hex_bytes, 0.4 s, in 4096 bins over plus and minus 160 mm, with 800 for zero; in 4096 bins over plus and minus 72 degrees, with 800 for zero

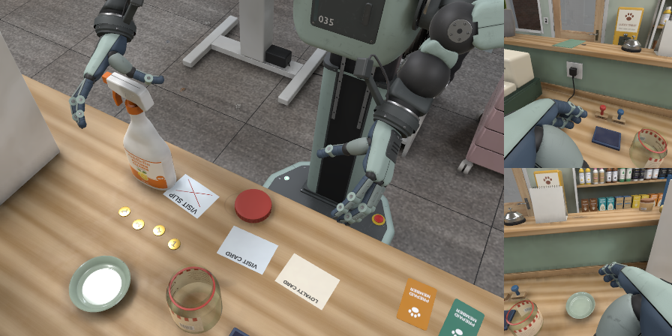R -205 513 540, 50 65 -57, -82 13 -56, 81, tips 12 -31 89, 18 110 90, 3 110 91, -11 111 88. L 111 539 404, -76 65 -5, -14 -8 99, 81, tips 13 15 101, 18 -91 103, 3 -93 103, -11 -95 100. Camera 803, 0 78 63, 100 1 0

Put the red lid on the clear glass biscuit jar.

96489BB277377AB833000800800800800800800800800800800800800584A06B6A6DC7AA95C0007F68777E48007777D78007B17F8800800800
